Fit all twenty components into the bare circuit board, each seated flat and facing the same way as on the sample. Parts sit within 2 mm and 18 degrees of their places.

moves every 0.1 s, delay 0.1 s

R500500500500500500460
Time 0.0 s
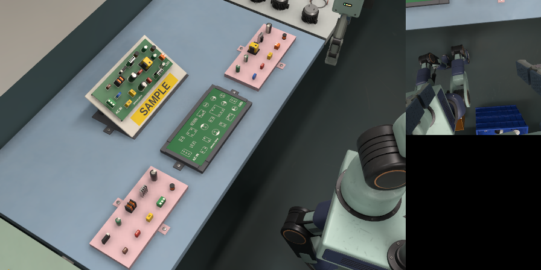C554 R582720478500600499536501593138e632642407

R499503504500500500460
R498509510500501500460
R495517520500501500460
R493525530500502500460e472493522
R491527536501503500460e475497530
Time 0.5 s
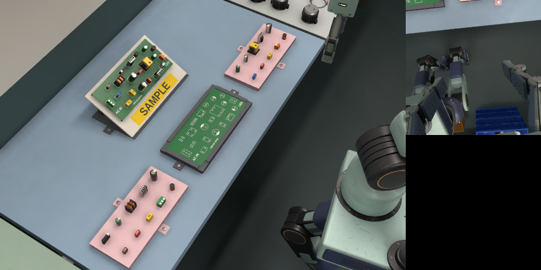C554 R580727486500600498538502593088e624640413

R491525536502503500460e496508538
R492523535502502501460e515519547
R493524535501502501466e519524549
R490531543501503500500e509528554
R486540555501504500500
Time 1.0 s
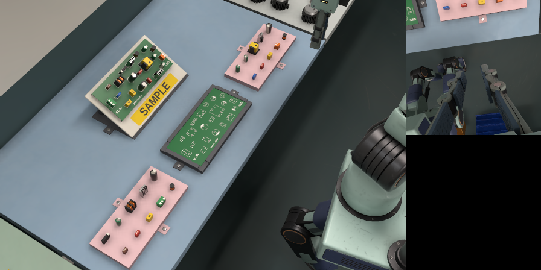C554 R576741507500600498542501591025e627650440

R485544562501505501500
R485544564502505501500
R485540563502504500500
R485536560502504500500
R488531549502504500500
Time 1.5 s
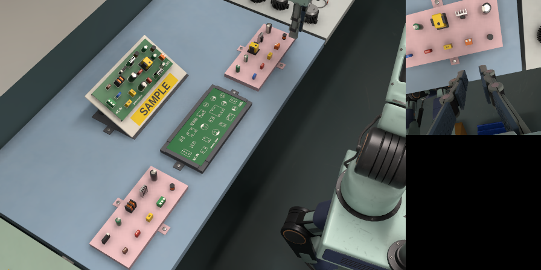C554 R568764540500600498549502587025e617675471

R492525536502503500500
R496518521
R498514510
R499508502
R500503500
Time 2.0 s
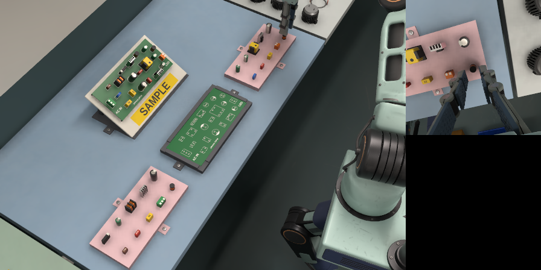C554 R565773550500600499552501586025e611685479

hold
hold
R499506500
R498512501
R499514501
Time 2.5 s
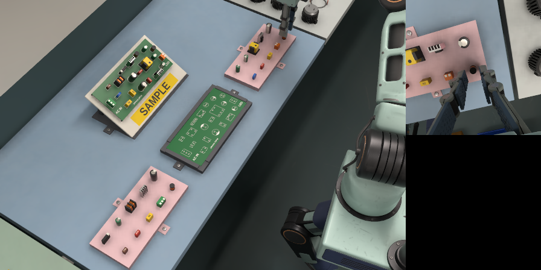C554 R565776551500600499552500586025e611686479

R500512500
R500508500
R500505500
hold
hold
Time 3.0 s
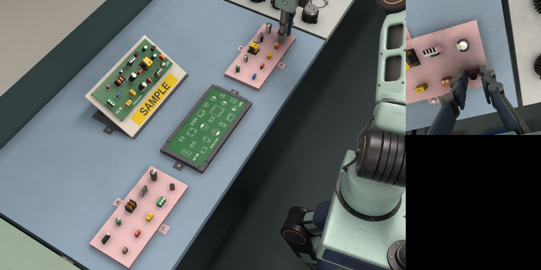C554 R565780551500600500552500586025e611688480

hold
R500500500500500500482
hold
hold
hold
hold
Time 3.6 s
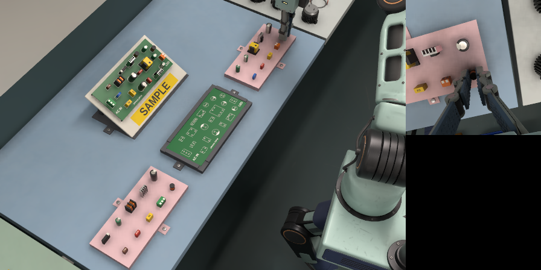C554 R565780551500600500552500586012e611688480

hold
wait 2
R500495500
R500490500
R499483499500501500500
R497477496500503500500
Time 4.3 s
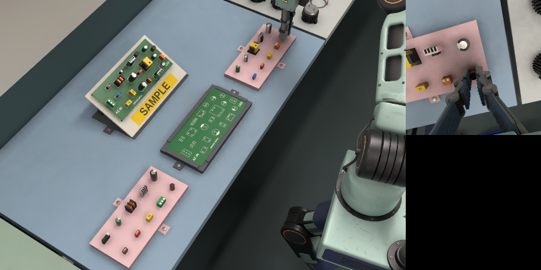C554 R565777550500600500552500586011e611686479

R491474488500509500500
R482475479499516500500e492475487
R472480468499524500500
R464485458499531500500
R460492451499536500500
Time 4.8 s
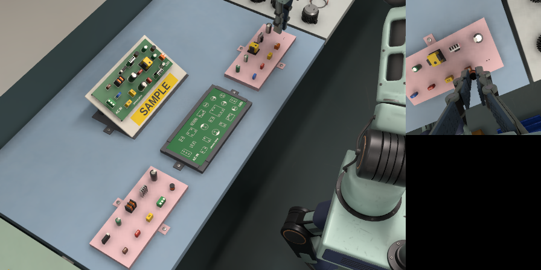C554 R555765539500600500575500566011e607672471

R458497448499538500500
R457500448499539501500e481478483
R457499449499539501500e481481484
R457499448499540501500e476482483
R457500449500539501500e478487486
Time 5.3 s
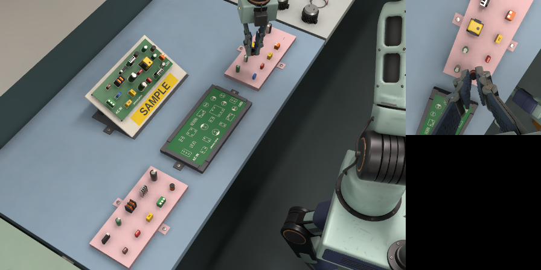C554 R532763511501600500600499500011e595659461

R462503454500535501500e479492489
R469507463499529501500e479494491
R479510475499520501500e487500499
R489513487500510500500e496506507
R496514496e500508509
